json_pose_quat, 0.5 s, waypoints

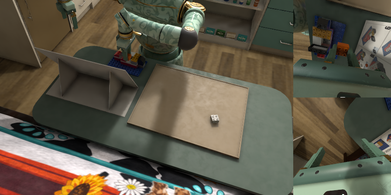R 455 -332 183, 0 0 -100, 35 94 0, 110. L 475 39 123, 0 2 -100, 99 14 0, 30. Base. Camera 1272 590 957, -56 -31 -77, -50 87 2
{"right": {"position": [0.455, -0.332, 0.183], "rotation": [0.002, 0.175, 0.985, -0.001], "gripper": 0.110}, "left": {"position": [0.475, 0.039, 0.123], "rotation": [0.005, -0.654, -0.756, -0.007], "gripper": 0.030}, "base": [0.000, 0.000, 0.000]}

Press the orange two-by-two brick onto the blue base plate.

{"right": {"rotation": [0.001, 0.175, 0.985, 0.000]}, "left": {"position": [0.476, -0.067, 0.090], "rotation": [0.000, -0.665, -0.747, -0.006], "gripper": 0.020}}
